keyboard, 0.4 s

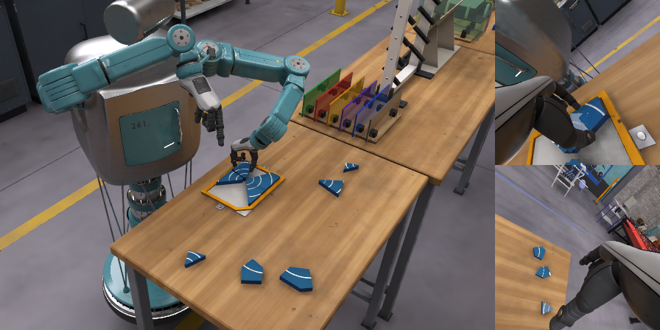R -77 656 984, 0 100 0, 54 0 -84, 72, tips 15 -12 123, 15 106 124, 6 44 75. L 13 999 1283, 0 100 0, 90 0 -43, 29, tips 15 -17 124, 15 -77 125, 6 -45 63. Base. Camera 1028, 2 61 79, 100 -3 0

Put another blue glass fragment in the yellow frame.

R> x1 L> a1 f2 w1 x15
